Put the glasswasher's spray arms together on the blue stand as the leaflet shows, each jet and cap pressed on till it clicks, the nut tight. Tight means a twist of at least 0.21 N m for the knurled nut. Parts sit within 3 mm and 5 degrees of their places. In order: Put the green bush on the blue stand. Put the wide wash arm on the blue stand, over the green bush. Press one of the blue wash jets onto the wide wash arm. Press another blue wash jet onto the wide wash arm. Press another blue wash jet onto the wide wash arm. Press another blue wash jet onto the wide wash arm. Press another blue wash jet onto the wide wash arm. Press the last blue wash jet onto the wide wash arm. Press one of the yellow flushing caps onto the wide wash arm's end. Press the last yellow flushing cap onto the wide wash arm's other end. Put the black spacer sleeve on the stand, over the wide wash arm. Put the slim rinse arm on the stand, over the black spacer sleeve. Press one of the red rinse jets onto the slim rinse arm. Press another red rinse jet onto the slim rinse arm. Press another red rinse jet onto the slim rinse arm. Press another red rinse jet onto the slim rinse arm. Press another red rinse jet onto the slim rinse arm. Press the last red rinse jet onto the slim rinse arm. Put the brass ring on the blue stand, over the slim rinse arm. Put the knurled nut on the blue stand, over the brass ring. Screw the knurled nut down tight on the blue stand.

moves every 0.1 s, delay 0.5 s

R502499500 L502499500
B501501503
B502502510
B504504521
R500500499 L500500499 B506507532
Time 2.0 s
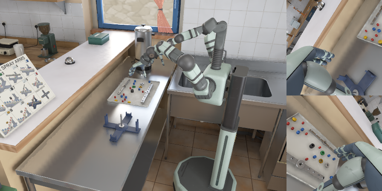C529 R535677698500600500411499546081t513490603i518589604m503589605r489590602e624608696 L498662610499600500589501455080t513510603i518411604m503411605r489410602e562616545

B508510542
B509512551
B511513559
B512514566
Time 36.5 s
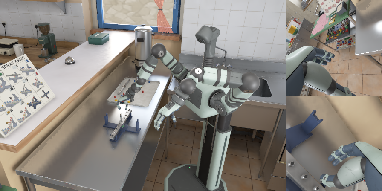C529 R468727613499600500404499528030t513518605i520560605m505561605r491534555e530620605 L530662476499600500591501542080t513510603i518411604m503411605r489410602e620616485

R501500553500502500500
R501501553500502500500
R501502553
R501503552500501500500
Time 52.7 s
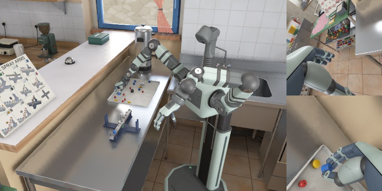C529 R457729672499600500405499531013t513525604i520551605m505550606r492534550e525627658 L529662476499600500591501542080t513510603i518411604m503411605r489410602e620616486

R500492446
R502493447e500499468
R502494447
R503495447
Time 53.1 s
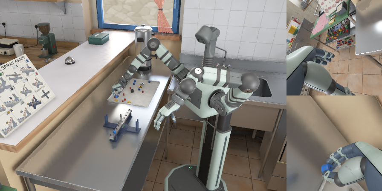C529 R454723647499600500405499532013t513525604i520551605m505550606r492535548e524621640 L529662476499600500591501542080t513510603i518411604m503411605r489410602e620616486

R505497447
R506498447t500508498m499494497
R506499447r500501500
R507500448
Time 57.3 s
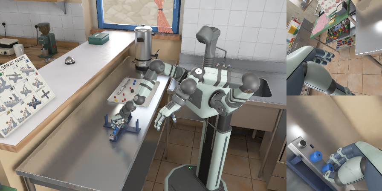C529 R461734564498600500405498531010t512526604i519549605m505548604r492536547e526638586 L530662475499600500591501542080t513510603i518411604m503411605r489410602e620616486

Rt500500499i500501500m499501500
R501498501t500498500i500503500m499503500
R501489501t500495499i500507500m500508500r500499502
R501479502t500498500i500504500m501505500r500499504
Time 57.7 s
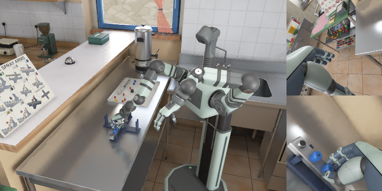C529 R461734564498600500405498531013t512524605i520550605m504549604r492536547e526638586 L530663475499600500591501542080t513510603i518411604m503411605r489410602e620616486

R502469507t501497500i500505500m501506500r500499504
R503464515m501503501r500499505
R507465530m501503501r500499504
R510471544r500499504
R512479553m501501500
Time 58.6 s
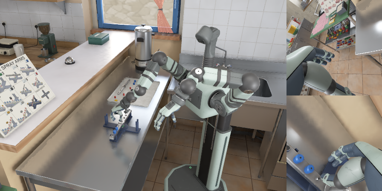C529 R463719569498600500405498531026t513519604i520558605m504558605r492535553e531626593 L530662475499600500591501542080t513510603i518411604m503411605r489410602e621616486

R513495557
R512497556
R512498557
R513499556
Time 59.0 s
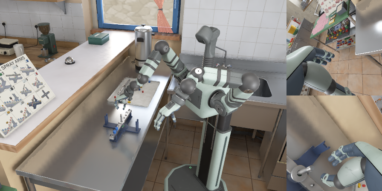C529 R468712592498600500405498531027t513519604i520559605m505559605r492534555e535615609 L530662476499600500591501542080t513510603i518411604m503411605r489410602e620616486

R513500556
R513502556e514499537
R514503556e514496513
R513503556500500500500e510495498
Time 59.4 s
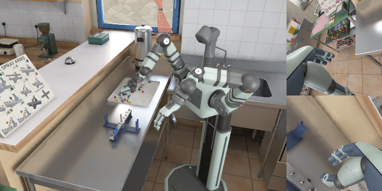C529 R474710619498600500405498531027t513519604i520559605m505559605r492534555e540609632 L530662476499600500591501542080t513510603i518411604m503411605r489410602e620616486

R513503555e504498500
R512504556500500500500e500502509
R513506556e497506515
R513508557e492509515
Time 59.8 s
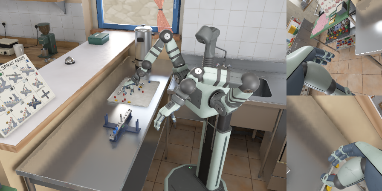C529 R478711639498600499405498531027t513519604i520559605m505559605r492534555e545608645 L530662476499600500591501542080t513510603i518411604m503411605r489410602e620616486

R513509557e485512514
R513510556e479515514
R513511555e476519517
R512512554e475524520
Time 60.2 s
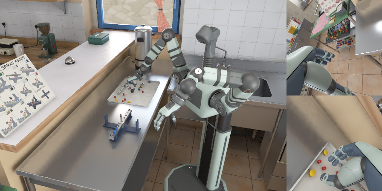C529 R485713665498600500405498531027t513519604i520559605m505559605r492534555e548608649 L530662475499600500591501542080t513510603i518411604m503411605r489410602e620616485

R512514554e475529523
R513517553e476535526
R513519551e479538529
R511521543e490534530
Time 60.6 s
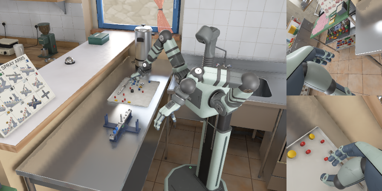C529 R489716686499600500405499530027t513519604i520559605m505559605r492534555e543612653 L530662476499600500591501542080t513510603i518411604m503411605r489410602e620616486

R509522534
R506521521
R503518511
R502511504
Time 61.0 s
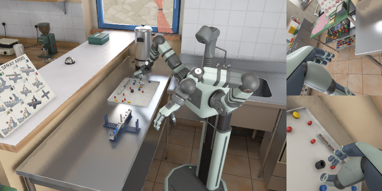C529 R495723712499600500405499530027t513519604i520559605m505559605r492534555e531628666 L529662476499600500591501542080t513510603i518411604m503411605r489410602e620616486

hold
hold
hold
hold
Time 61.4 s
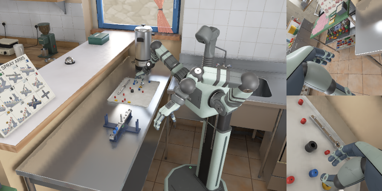C529 R498731724499600500405499530027t513519604i520559605m505559605r492534555e531636675 L529662476499600500591501542080t513510603i518411604m503411605r489410602e620616486

hold
R501499498
R502499497
hold
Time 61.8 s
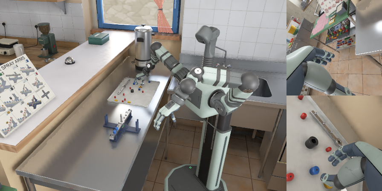C529 R498734725499600500405499530027t513519604i520559605m505559605r492534555e531638677 L529662476499600500591501542080t513510603i518411604m503411605r489410602e620616486

hold
hold
R500509499
R498519498500501499500
R499522498
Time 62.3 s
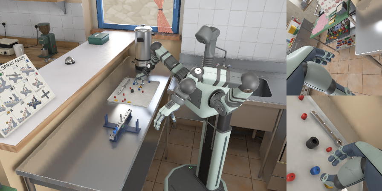C529 R499735724499600500405499530027t513519604i520559605m505559605r492534555e531638677 L529662476499600500591501542080t513510603i518411604m503411605r489410602e620616486

R500518499t500501501m500498500
R501514500t500504501i500497501m500495500
R501509499t500505500m500495500
R502504499t500506500i500496501m500495500
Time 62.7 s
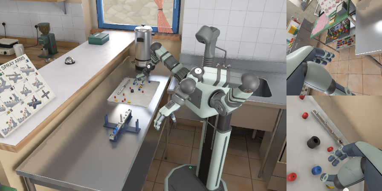C529 R498737724499600500405499530027t513519604i520559605m505559605r492534555e531639677 L530662476499600500591501542080t513510603i518411604m503411605r489410602e620616486

R501501499t500506500i500494500m500495500
Rt500505500i500493500m500495500
Ri500493500m500495500
Rt500503499i500498499m500498499
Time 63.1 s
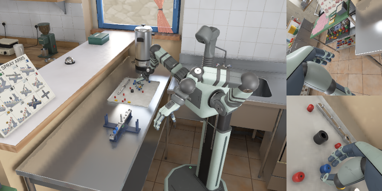C529 R498745724500600500405500531024t513521605i520558605m505556605r492534555e530644680 L529662476499600500591501542080t513510603i518411604m503411605r489410602e620616486

Rt500508497i499497498m500497498r500500499
Rt501513496i499496498m500496498r500500497
Rt501515496i499494498m500495498e505498503
Rt501513496e509495505
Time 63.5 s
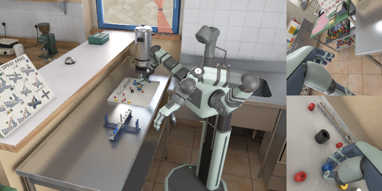C529 R498746724500600500405500531014t513525605i520552606m505552606r492534555e530645680 L529662476499600500591501542080t513510603i518411604m503411605r489410602e620616486

Rm499494497r500500498e510495506
R501495499r500500498e510493504
R501486498e509487499
R499474496r500500498
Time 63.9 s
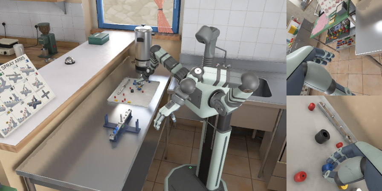C529 R498746724500600500405500531012t513527604i520552606m506551606r492534553e531644681 L529662476499600500591501542080t513510603i518411604m503411605r489410602e620616486

R497464491
R495458483
R491456474r500501498
R488457466500499500500
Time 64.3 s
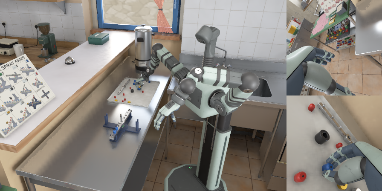C529 R498745724500600500405500531012t513527604i520552606m505551605r492534551e534643682 L529662476499600500591501542080t513510603i518411604m503411605r489410602e620616486

R486462461
R485467457
R485471453i498493498r500501499
R485475451
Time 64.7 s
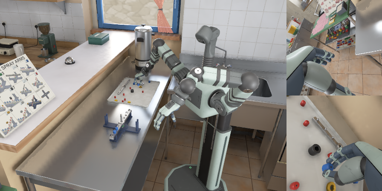C529 R495727717500600500405500531012t513527604i520552606m505551605r492534549e535628671 L529662476499600500591501542080t513510603i518411604m503411605r489410602e620616486

R485478449
R485481448500500500500
R485483448
R486486448
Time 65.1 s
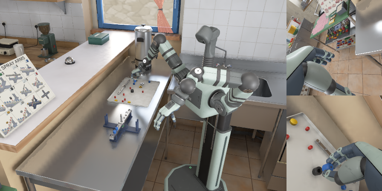C529 R488713700499600500405499531012t513527604i520552606m505551605r492535548e535616653 L529662476499600500591501542080t513510603i518411604m503411605r489410602e620616486

R487488447
R488491446
R488493446
R489494446500500500500
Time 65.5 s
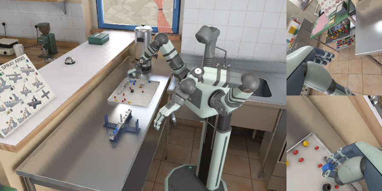C529 R482706680499600501405499531012t513527604i520552606m505551605r492536547e536612638 L529662476499600500591501542080t513510603i518411604m503411605r489410602e620616486

R490496446
R490498446
R491500444500500500500e514504475
R492502445e514499489
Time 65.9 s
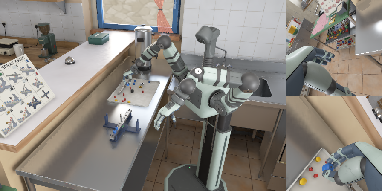C529 R475701657499600500405499531012t513527604i520552606m505551605r492536547e539610617 L530662476499600500591501542080t513510603i518411604m503411605r489410602e620616486

R492503445e510498496
R494506445500499500500e504500497
R494508446e498502498
R495512445e491505498
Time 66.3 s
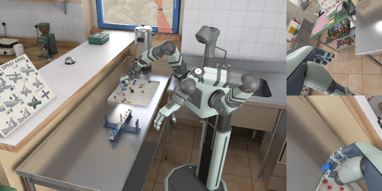C529 R470700631500600501405500531012t513527604i520552606m505551605r492536547e546613598 L530662475499600500591501542080t513510603i518411604m503411605r489410602e620616486

R496516446e485508497
R497520448500500501500t500511497e480512495
R498525451e475518494
R499529457e473522493
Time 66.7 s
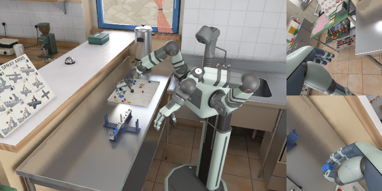C529 R466703607500600501405500530012t513527604i520552606m504551605r492536547e548613596 L530662476499600500591501542080t513510603i518411604m503411605r489410602e620616486

R500531467e473524492
R500531479e479524490
R501527490e486520490
R501520496
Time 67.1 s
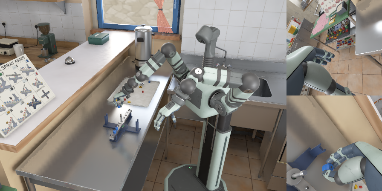C529 R464710587499600501405499530012t513527604i520552606m504551605r492536547e543616595 L530662475499600500591501542080t513510603i518411604m503411605r489410602e620616486

R501509500
hold
R501500502500500500500
hold
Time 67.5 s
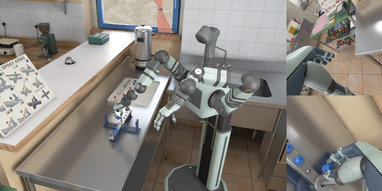C529 R464724574500600501405499530012t512527605i520551606m504551605r492536547e532627591 L530663475499600500591501542080t513510603i518411604m503411605r489410602e620616486

R500501500t501517494i499491497m500492497
R500505496499500500500t502526489i498487495m500488495
R500509494t503528488i498486494m500487494e491509500
R501510496i497485494e489509502
R501509500m500486493e491508502
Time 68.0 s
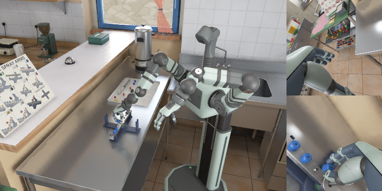C529 R464727574499600501405499530012t512527605i520551606m504551605r492536547e531628590 L530662476499600500591501542080t513510603i518411604m503411605r489410602e621616486

R501506502
R501504502i498486494
R501504501
R501505501
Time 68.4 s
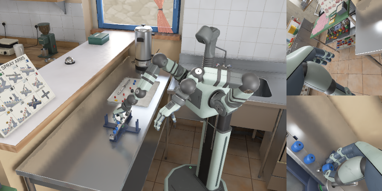C529 R464729572499600500405499530010t512528604i520551605m505551605r492536547e530630590 L530662475499600500591501542080t513510603i518411604m503411605r489410602e620616486

R500506501
R500507501
R501507501
R501508502t505528487i498487495m498487494
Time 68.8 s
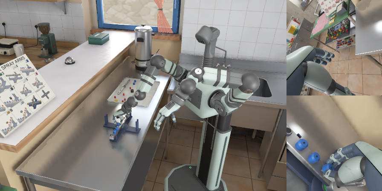C529 R464732572499600500405499530011t512527605i519550605m506551605r492536547e528632590 L530662476499600500591501542080t513510603i518411604m503411605r489410602e621616486

hold
hold
hold
R500503501t504524490i497489496m501489495
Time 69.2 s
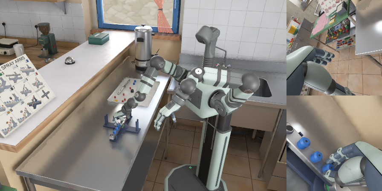C529 R464734571499600500405499531010t511527605i520550605m506551605r492536547e527634590 L530662475499600500591501542080t513510603i518411604m503411605r489410602e620616486

R500500501t502510497i499495498m501495498
R500500501500500500500t500499500i500500499m499500500
Ri500501500m499501500
R501500501
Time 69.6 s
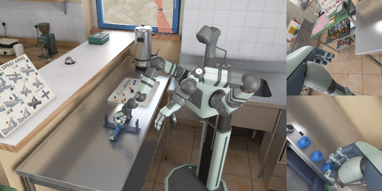C529 R464734571499600500405499530010t511528604i521549605m504550605r492536547e526634589 L530662475499600500591501542080t513510603i518411604m503411605r489410602e620616486

R501498501t500501500i500501501m500501500
R501489503t500499500i500502500m500503500
R501479505i500502500
R502469511t501495500i500506500m500506500r500499502
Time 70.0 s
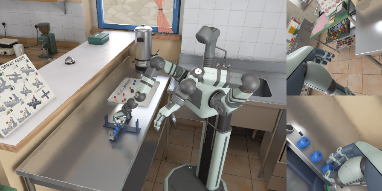C529 R464734572499600500405499531013t511525605i521550605m504551605r492536547e527634589 L529662476499600500591501542080t513510603i518411604m503411605r489410602e620616486

R503463518t501495500i500506500m501505500r500499504
R504462529i499505500r500498505
R504465539r500498505
R505470547m501501500r500499504
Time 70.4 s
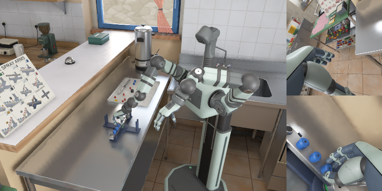C529 R464732572499600500405499531016t511524605i521552605m504553605r492536547e527633590 L530662475499600500591501542080t513510603i518411604m503411605r489410602e620616486

R505476551500501500500r500500503
R506480554
R506484555
R507488555r500500501
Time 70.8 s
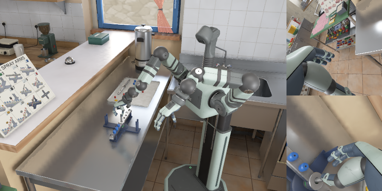C529 R465717581499600500405499531026t512520605i520558605m504559605r492534551e533622597 L530662475499600500591501542080t513510603i518411604m503411605r489410602e621616486

R507491556500501499500
R506494556
R506496556
R507497556
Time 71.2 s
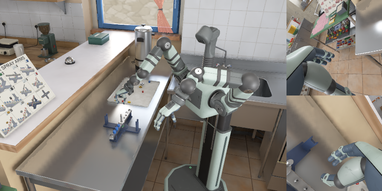C529 R468706605499600500405499531027t512519605i520559605m505559605r492534555e539610617 L530662476499600500591501542080t513510603i518411604m503411605r489410602e620616486

R507499556e510499532
R506500555e508499517
R506501556500501500500e506499506
R507502555e501501502
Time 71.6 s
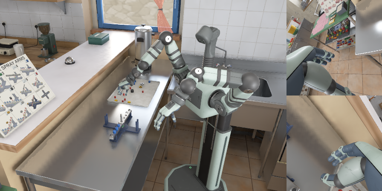C529 R471704628499600500405500532027t512519605i520559605m505559605r492534556e544607634 L530662476499600500591501542080t513510603i518411604m503411605r489410602e620616486

R507504555e495503503
R507505556500501500500e489505504
R507506557e484508505
R506507557e480512508
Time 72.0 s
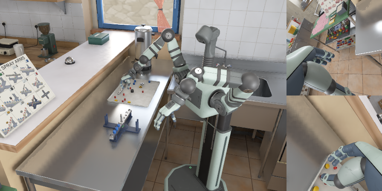C529 R473704652500600500405500533027t512519605i520559605m505559605r492534556e548606643 L530662476499600500591501542080t513510603i518411604m503411605r489410602e620616486

R506508556e476516511
R507509555500501501500e475519515
R507510555e474523518
R507511555e476527523
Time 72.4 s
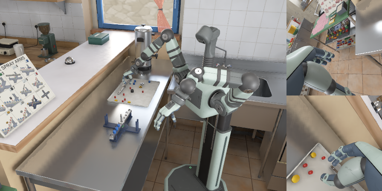C529 R476706675500600500406500533027t512519605i520559605m505559605r492534556e545608645 L530662476499600500591501542080t513510603i518411604m503411605r489410602e620616486

R507511554500501500500e486526532
R507513554e496525540
R507514554e498529540
R507516554500501501500e498535538
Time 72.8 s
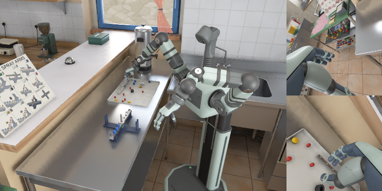C529 R479709696499600500406499534027t512519605i520559605m505559605r492534556e537613649 L529662476499600500591501542080t513510603i518411604m503411605r489410602e620616486

R507518552e503537539
R507520550e505540538
R506521547500501501500e507545536
R506523541e508547531
